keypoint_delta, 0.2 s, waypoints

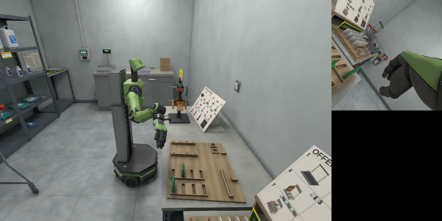R -30 531 719, -20 84 -51, 30 -44 -85, 24, tips 15 27 124, 24 65 126, 7 66 125, -10 40 66. Base. Camera 1579, 0 42 91, 100 -1 0

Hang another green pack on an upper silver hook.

R520511508487485477494489491t500505499i500497499m500497499r500500499 B500500500
